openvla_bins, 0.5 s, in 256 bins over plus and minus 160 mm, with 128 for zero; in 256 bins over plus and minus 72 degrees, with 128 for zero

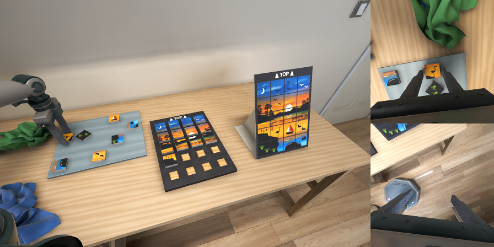R 539 172 307, 0 72 69, 96 20 -21, 128. L -542 56 773, 0 72 69, -25 -67 70, 61. Base. Head 17 44. Camera 612, 0 -72 -70

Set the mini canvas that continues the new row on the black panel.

128 128 128 128 128 128 255 128 131 131 128 128 128 121 128 128 128 128 128
